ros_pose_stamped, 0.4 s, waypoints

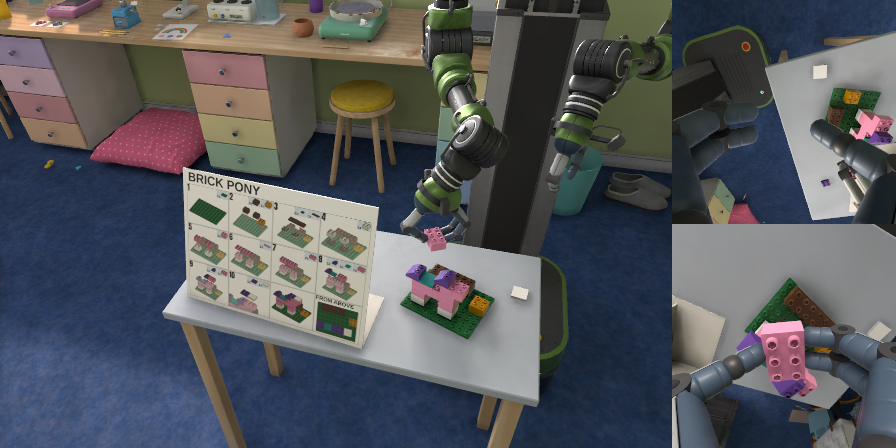R 452 -170 136, -1 1 -100, -46 89 1, 27, tips 0 -22 129, 12 22 130, -12 22 130. L 347 51 243, -1 0 -100, 94 -34 -1, 43, tips 0 31 130, 12 -29 131, -12 -29 131. Base. Camera 1244 -96 848, -72 -26 -65, -30 95 -5
right_pose: {position: {x: 0.4521, y: -0.1700, z: 0.1363}, orientation: {x: 0.239, y: -0.971, z: -0.004, w: 0.002}}
right_gripper: {position: 0.0270}
right_thumb: {thumb_x: 0.0000, thumb_y: -0.0219, thumb_z: 0.1287}
right_index: {index_x: 0.0115, index_y: 0.0222, index_z: 0.1304}
right_middle: {middle_x: -0.0115, middle_y: 0.0223, middle_z: 0.1301}
left_pose: {position: {x: 0.3467, y: 0.0512, z: 0.2434}, orientation: {x: -0.819, y: -0.574, z: 0.002, w: 0.001}}
left_gripper: {position: 0.0432}
left_thumb: {thumb_x: 0.0000, thumb_y: 0.0310, thumb_z: 0.1298}
left_index: {index_x: 0.0115, index_y: -0.0292, index_z: 0.1307}
left_middle: {middle_x: -0.0115, middle_y: -0.0294, middle_z: 0.1310}
base: {forward: 0.0000, left: 0.0000, turn_left: 0.000}

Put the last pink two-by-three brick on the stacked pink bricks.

right_pose: {position: {x: 0.5059, y: -0.1258, z: 0.1411}, orientation: {x: 0.457, y: -0.889, z: -0.004, w: 0.004}}
right_gripper: {position: 0.0126}
right_thumb: {thumb_x: 0.0000, thumb_y: -0.0169, thumb_z: 0.1265}
right_index: {index_x: 0.0115, index_y: 0.0181, index_z: 0.1287}
right_middle: {middle_x: -0.0115, middle_y: 0.0174, middle_z: 0.1283}
left_pose: {position: {x: 0.3465, y: 0.0511, z: 0.2434}, orientation: {x: -0.819, y: -0.574, z: 0.002, w: 0.001}}
left_gripper: {position: 0.0433}
left_thumb: {thumb_x: 0.0000, thumb_y: 0.0310, thumb_z: 0.1297}
left_index: {index_x: 0.0115, index_y: -0.0289, index_z: 0.1309}
left_middle: {middle_x: -0.0115, middle_y: -0.0297, middle_z: 0.1311}
base: {forward: 0.0001, left: 0.0000, turn_left: 0.000}
